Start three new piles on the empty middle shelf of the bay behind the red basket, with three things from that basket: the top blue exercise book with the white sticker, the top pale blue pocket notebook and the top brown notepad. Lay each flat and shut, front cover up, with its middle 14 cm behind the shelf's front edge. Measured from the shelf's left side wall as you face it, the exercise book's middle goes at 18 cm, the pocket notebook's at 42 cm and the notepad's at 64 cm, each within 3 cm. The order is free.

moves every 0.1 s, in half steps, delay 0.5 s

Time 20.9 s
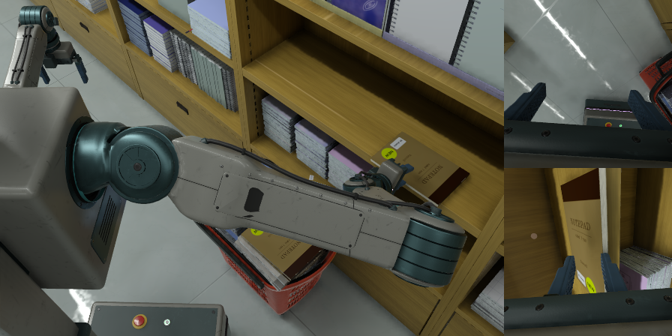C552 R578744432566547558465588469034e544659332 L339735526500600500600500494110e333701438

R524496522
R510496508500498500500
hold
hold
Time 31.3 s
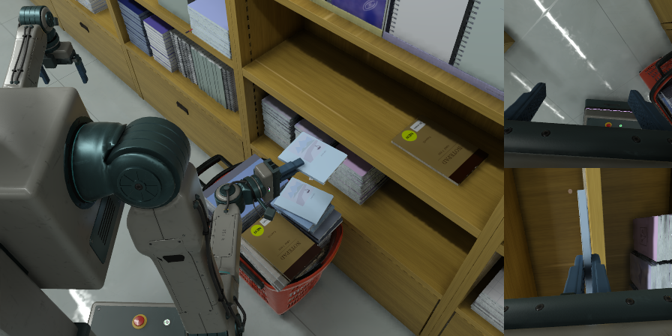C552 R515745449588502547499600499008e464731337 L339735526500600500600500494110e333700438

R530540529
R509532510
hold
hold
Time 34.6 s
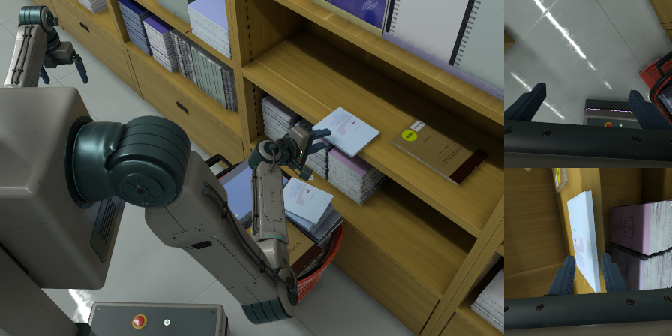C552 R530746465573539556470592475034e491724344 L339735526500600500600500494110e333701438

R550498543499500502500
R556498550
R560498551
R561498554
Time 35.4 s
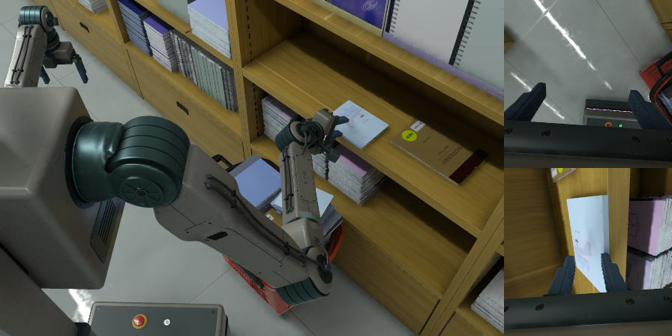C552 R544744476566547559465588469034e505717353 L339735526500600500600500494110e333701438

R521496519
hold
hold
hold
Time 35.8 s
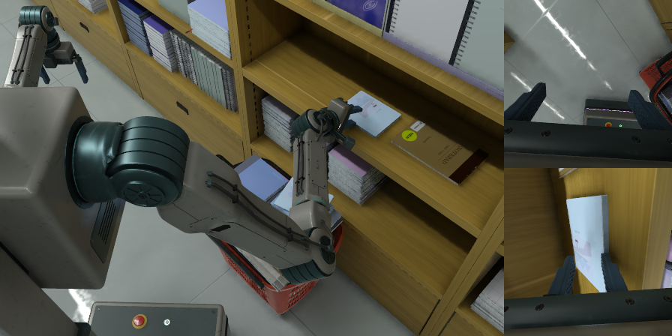C552 R556744486566547559465588469034e507715363 L339735526500600500600500494110e333701438

R478494481501496498500
R455492461501492498500
R426486437503486499500
R406482423504480500500
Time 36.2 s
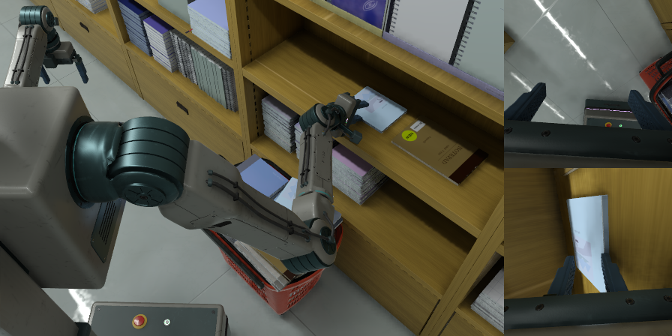C552 R557744488566547559465588469034e508714366 L339735526500600500600500494110e333701438

R390488419505476498500
R381500426503472497506
R374522444505470498500
R368540464505468498512
R369558483507466498500
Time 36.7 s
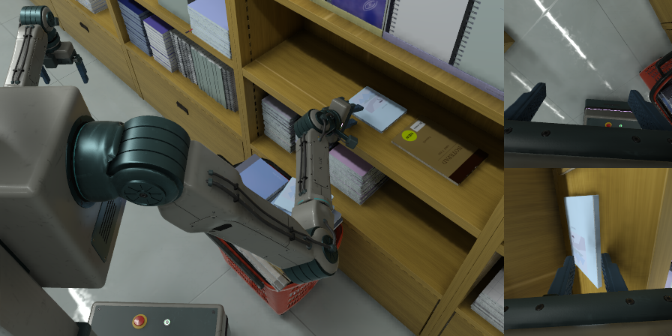C552 R549743481563546562467589467034e509714354 L339735527500600500600500494110e333701438

R371568495507466498518
R374576503507466498500
R376576505510466497506
R375576507510466495500
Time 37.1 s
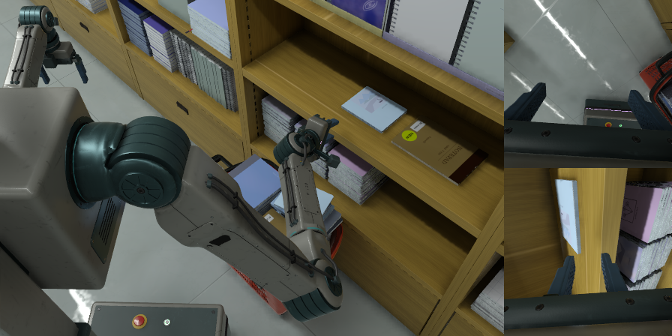C552 R529744469552544573473590465034e503716338 L339735526500600500600500494110e333701438

R376578505510466495506
R374578505508466495500
R374578505508466495506
R374578505508466497500
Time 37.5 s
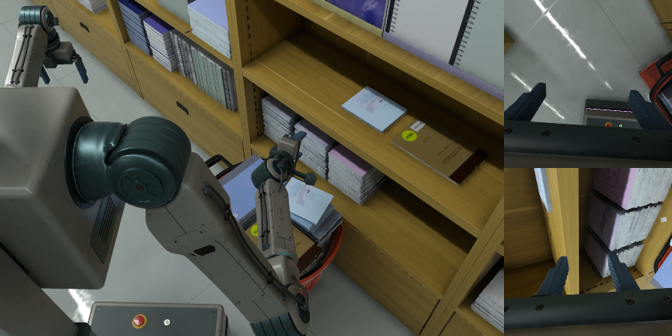C552 R507756468537540583481591464058e485724332 L339735526500600500600500494110e333700438

R378580504505466498504
R392580503503468499500
R409580501501472498500
R427584500498476499500
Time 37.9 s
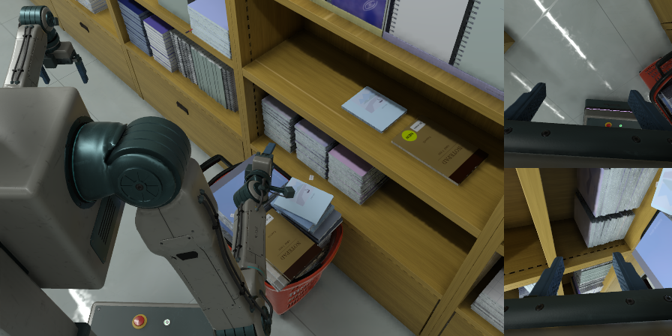C552 R486770470521535591491594467070e468729332 L339735526500600500600500494110e333701438

R445592498496480500500
R462590498495484502500
R479582498
R490558498
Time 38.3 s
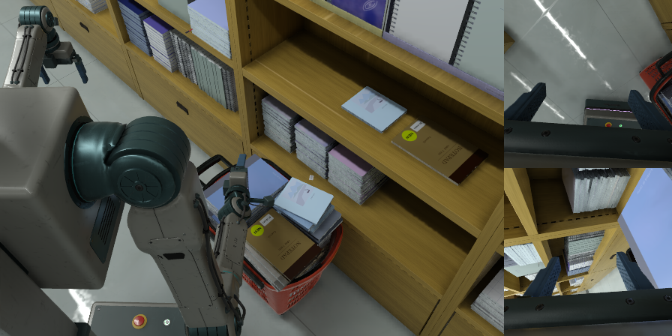C552 R466783471504531595499595469074e457731336 L339735526500600500600500494110e333701438

R496532499498498499500
hold
hold
hold
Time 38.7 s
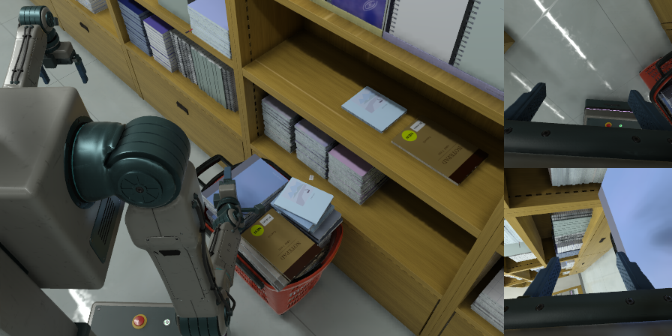C552 R457798471493533594502594467074e454733343 L339735526500600500600500494110e333701438

R501500498
R500504500
R497508501500498500500
R495510502
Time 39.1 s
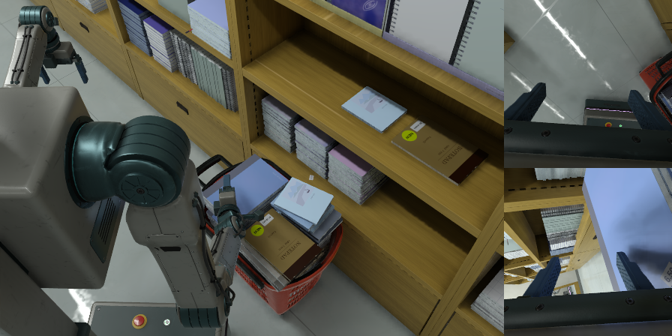C552 R456804471492534594503594466074e454733346 L339735526500600500600500494110e333701438

R496510500
R498510499
R501512498
R501496498500500500503
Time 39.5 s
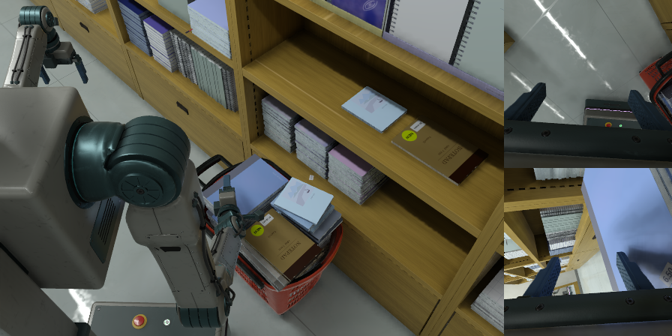C552 R456805471492534594503594466074e454733347 L339735526500600500600500494110e333701438

R501496498500500500503
hold
hold
hold
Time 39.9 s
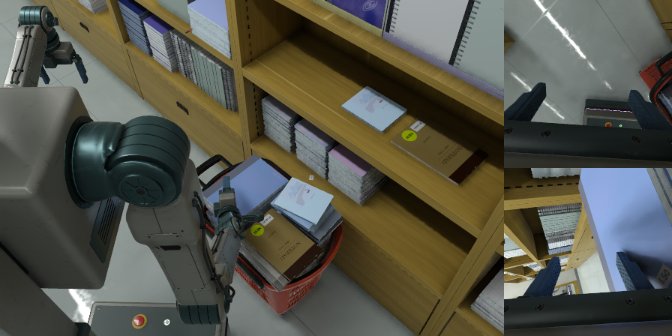C552 R455807471491534594503594466074e454733348 L339735526500600500600500494110e333700438

hold
R496500494
R488502487
R477502476
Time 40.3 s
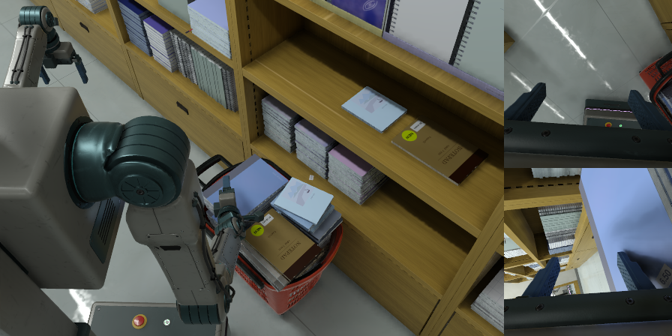C552 R455806471491534594503594467076e454733348 L339735526500600500600500494110e333700438

R467502468
R463502464
R463502464
R470500471
R480500479
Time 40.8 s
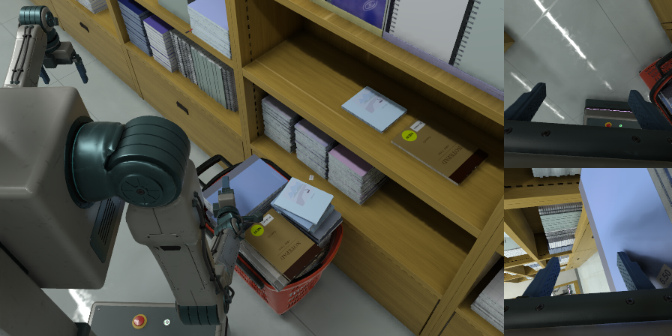C552 R454807470491534594503594467076e452733347 L339735527500600500600500494110e333701438

R488502487
hold
R498500495
hold
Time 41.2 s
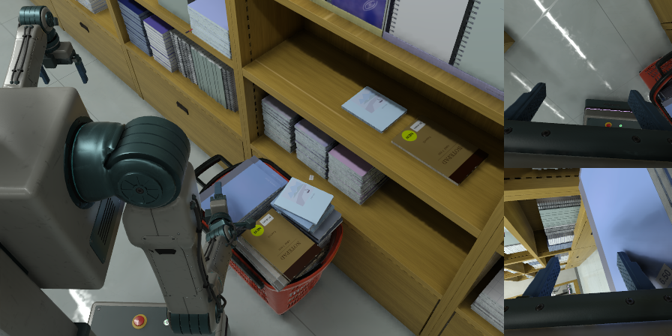C552 R448807464491533594503594467076e448732342 L339735526500600500600500494110e333701438

hold
R501490477502500501460
R501482453504500501460
R500482423506500500460
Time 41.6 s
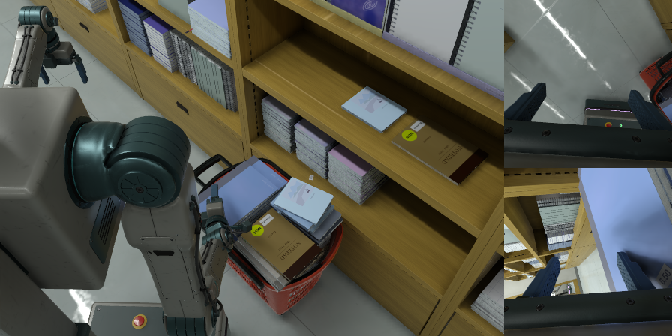C552 R447807463491533594504594467076e447732341 L339735526500600500600500494110e333700438

R498486405508500501500
R498492394510500502472
R499496397512500502500
R499514414513500501500
R499534435514500501500
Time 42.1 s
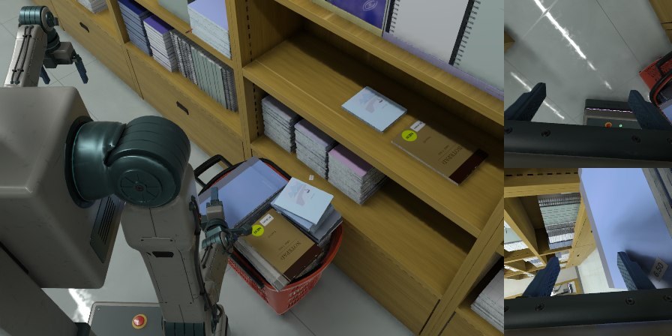C552 R447805457491532594503595468062e447731334 L339735527500600500600500494110e333701438

R500556461514500501500
R501566481514500501500
R499564502513500501500
R500552517511502500500
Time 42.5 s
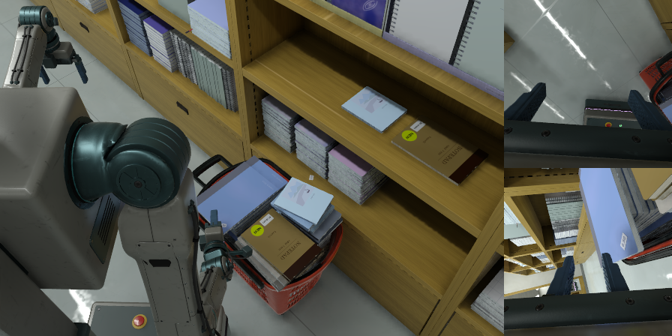C552 R446805438491525596502597475034e447728322 L339735526500600500600500494110e333700438

R496530537508502501500
R496512550506500500500
R494500560
R494498560502500501500
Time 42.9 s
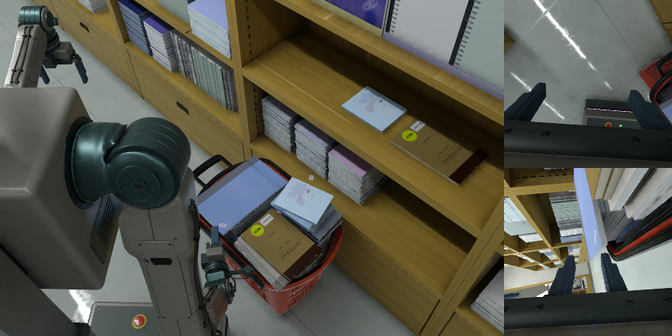C552 R447815435490518598502598482034e448730331 L339735526500600500600500494110e333700439

R495498558502500501500
R495496552504500501486
R496492537508500501500
R497486518514500501500
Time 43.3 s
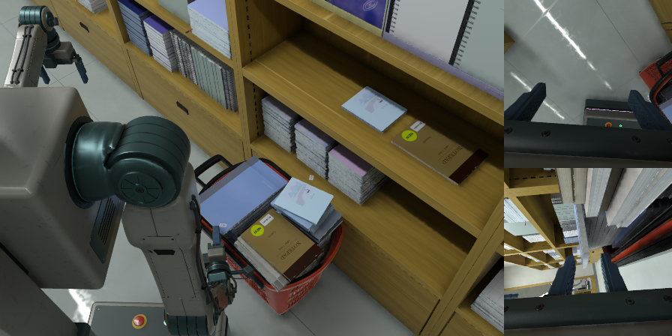C552 R446819442491513599501599487034e448733344 L339735526500600500600500494110e333700438

R499488504513500501500
hold
hold
R500496500500500500480
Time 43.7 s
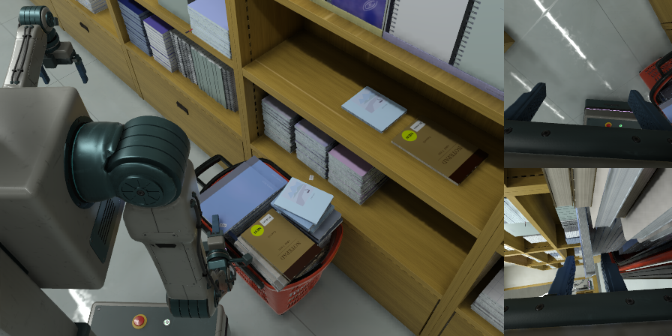C552 R445819452491511599501599489034e448733354 L339735526500600500600500494110e333701438

hold
R501500498500500500500
R501500498
hold
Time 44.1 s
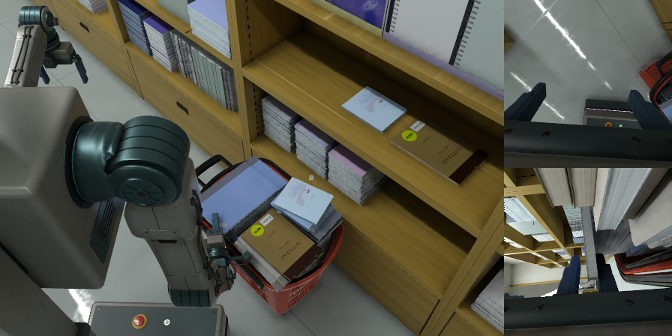C552 R445818452491505599500600495020e448733357 L339735526500600500600500494110e333701438

hold
R500474500
R500444500500500500500
R501404503502500501500
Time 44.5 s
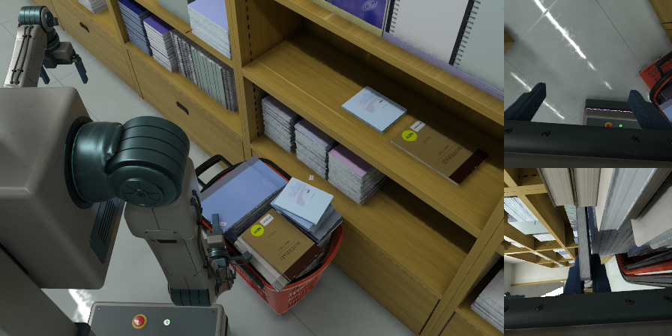C552 R445817452491504599500600496009e448733358 L339735526500600500600500494110e333701438

R506374507509500499500
R510360513
R514358518
R515358523504500500500
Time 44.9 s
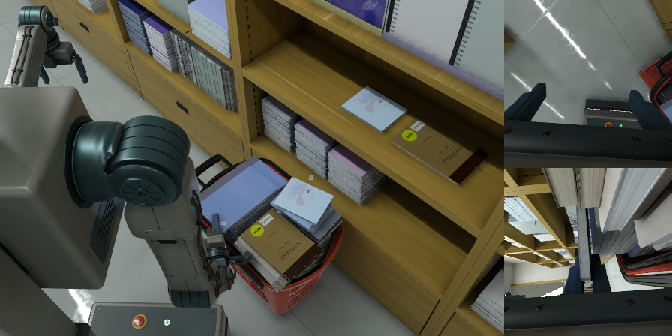C552 R445813452491506599500600494009e448733352 L339735527500600500600500494110e333701438

R516358525
R516358525
R518358526
R521360528507500498500
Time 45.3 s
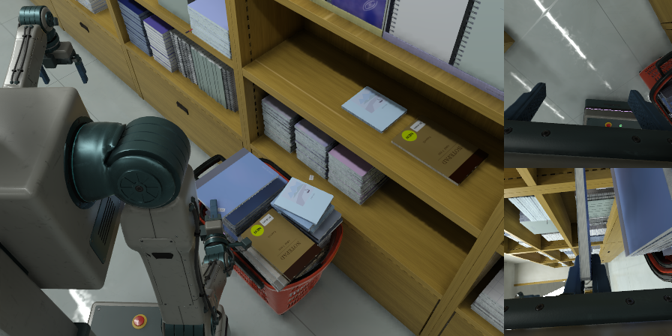C552 R447791455491504599500600495009e447731333 L339735526500600500600500494110e333700438

R527364534507502498500
R540374546509502499500
R554386560509502499500
R570410574
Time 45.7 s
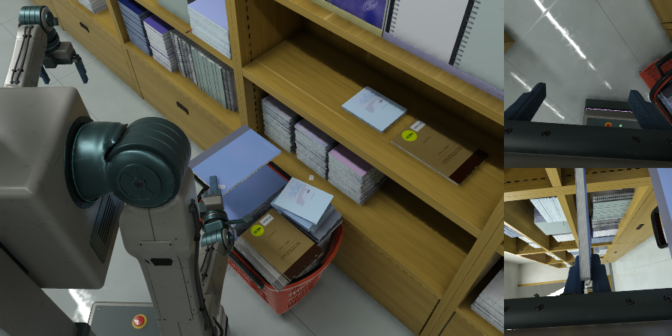C552 R450767460491504599500600496009e449728323 L339735526500600500600500494110e333700439

R583434584
R591462591
R595480593501500498500
R596494595
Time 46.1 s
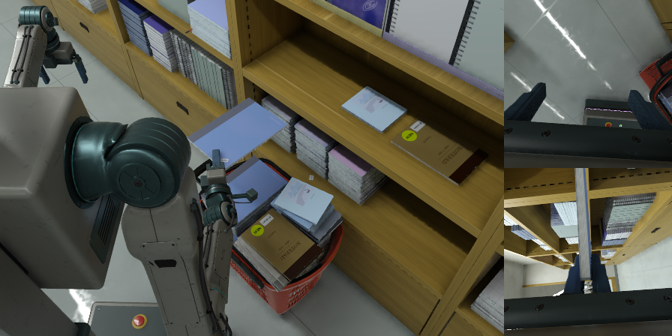C552 R457747468492501600499600499009e456728324 L339735526500600500600500494110e333700438

R599500594
R599502594
R597504593
R593510587
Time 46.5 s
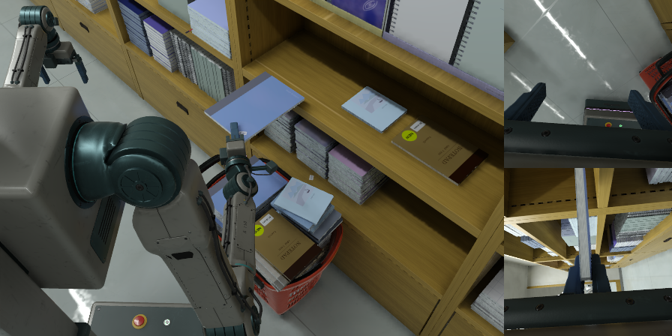C552 R473741484491501600499600499009e472729337 L339735527500600500600500494110e333701438

R581518579
R558530555
R531534529
R512526509
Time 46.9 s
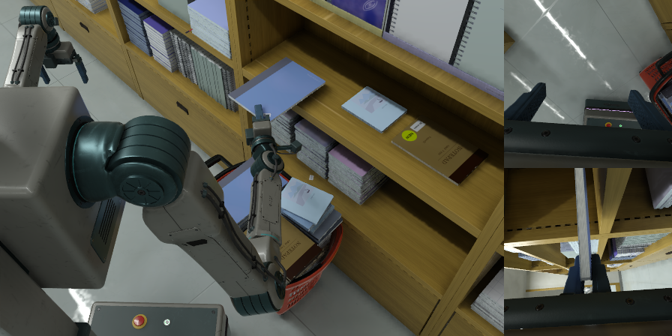C552 R488743498491501600500600499009e484727354 L339735527500600500600500494110e333701438

hold
hold
hold
hold
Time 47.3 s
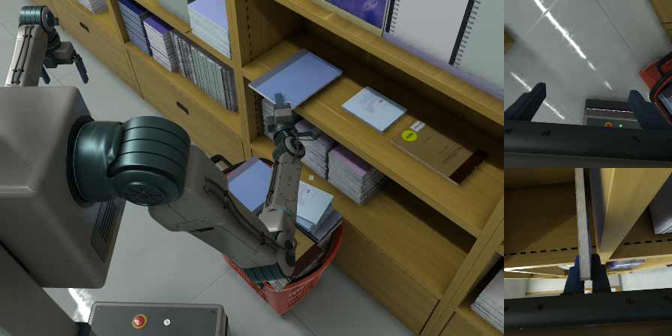C552 R500748509491501600500600499009e487725368 L339735527500600500600500494110e333701438

R499498497500500500525
hold
hold
hold
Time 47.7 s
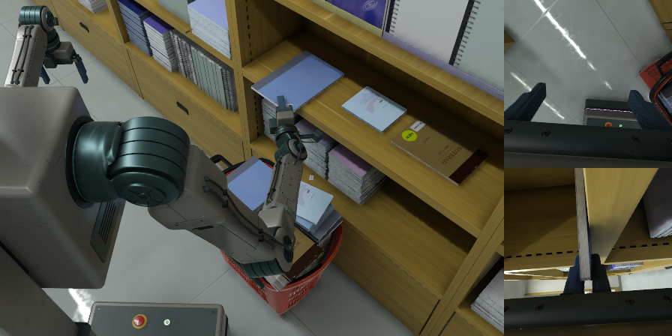C552 R500750510492500600500600500009e487725369 L339735526500600500600500494110e333701438

hold
R498498499
R499498487
R499498463498498499500
R503498437496494499500
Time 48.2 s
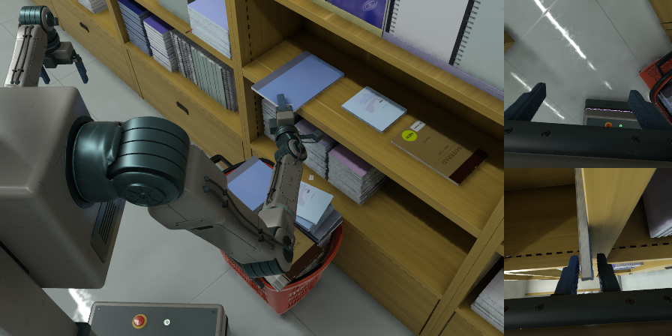C552 R500750510492500600500600500034e487725369 L339735526500600500600500494110e333701438

R504498418492492499500
R497496424492492499500
R484490449490490498500
R466482487492490499500
R450474524492488499500
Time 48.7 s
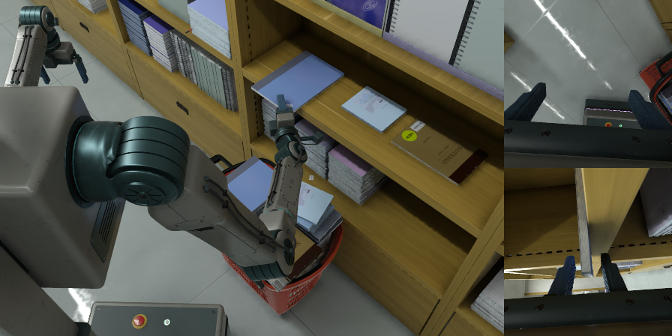C552 R500750505491502600500600498034e488725364 L339735527500600500600500494110e333701438

R443470548492488499500
R438468560493488497500
R452474557493490497500
R477480553494492500500
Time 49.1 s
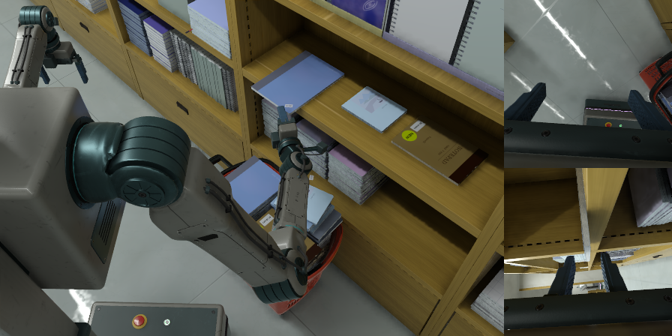C552 R498749495485507599501600493034e493723354 L339735526500600500600500494110e333701438

R505488547
R526494542
R541498539498498499500
R552498544
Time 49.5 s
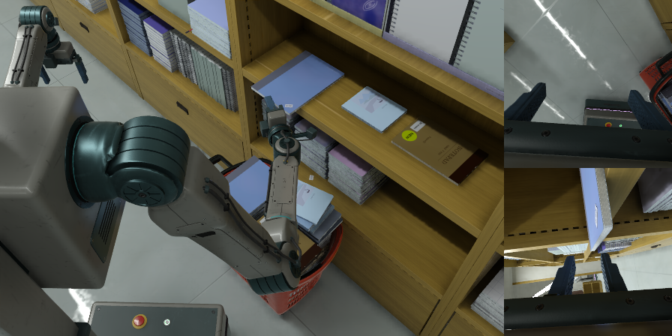C552 R488744505478512597503599488034e489725362 L339735527500600500600500494110e333701438

R555496547
R549496545
R537496532
R521496517
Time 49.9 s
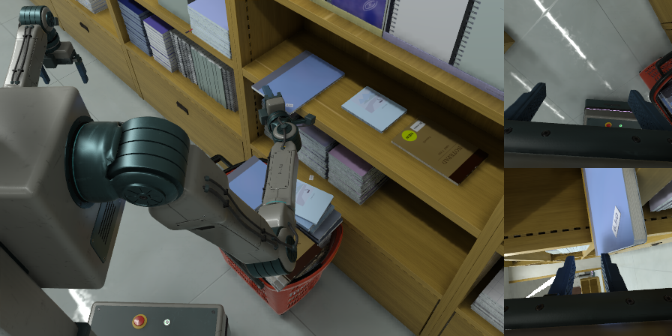C552 R491743512476513596502599487034e489724371 L339735526500600500600500494110e333701438

hold
hold
hold
hold
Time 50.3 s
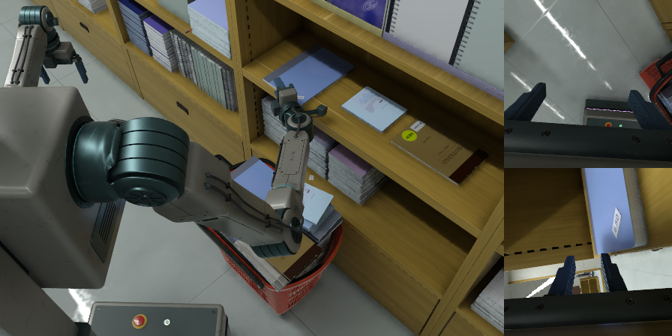C552 R500743520476514596503599486034e492721380 L339735527500600500600500494110e333701438

R490490477
R479480453
R466468422503500499500
R456456404504500500539
R451454393504498500500
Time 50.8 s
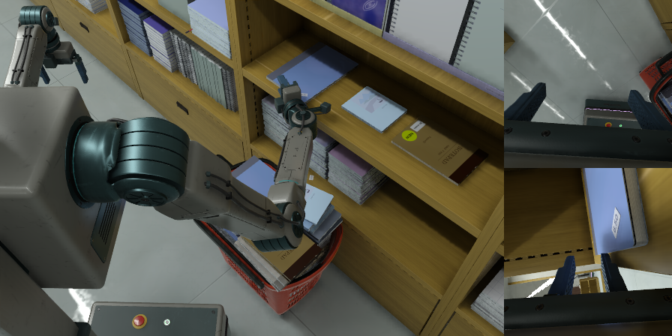C552 R501743521476514596503599486034e493720381 L339735526500600500600500494110e333701438

R453454394504496501540
R459462411504498501540
R470470435502498501523
R480480462502500501500
